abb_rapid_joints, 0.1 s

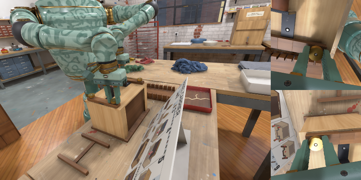R joints 80 8 -89 50 112 -99 -50, 563 -78 202, 0 1 -100, -84 -55 0, 25. L joints 95 24 -114 113 106 -80 47, 358 76 204, 1 -1 -100, -91 -41 0, 25. Torso joints 515. Base. Camera 962 -253 457, -73 51 -46, 60 80 -7
T_ROB_R: MoveAbsJ [79.7,7.7,-88.8,50.4,112.1,-98.5,-50.0], vmax, fine, tool0;
T_ROB_R: g_MoveTo 25.0;
T_ROB_L: MoveAbsJ [94.8,23.9,-113.8,112.9,106.2,-80.1,46.6], vmax, fine, tool0;
T_ROB_L: g_MoveTo 25.1;
Set_torso [515.3];
Set_base [0.0,0.0,0.0];

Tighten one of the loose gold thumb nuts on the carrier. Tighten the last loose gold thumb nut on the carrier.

T_ROB_R: MoveAbsJ [80.5,7.9,-90.8,50.7,113.4,-97.3,-22.0], vmax, fine, tool0;
T_ROB_R: g_MoveTo 15.8;
T_ROB_L: MoveAbsJ [92.6,24.7,-111.3,113.0,105.8,-83.3,19.3], vmax, fine, tool0;
T_ROB_L: g_MoveTo 15.8;
Set_base [-0.1,0.0,0.0];
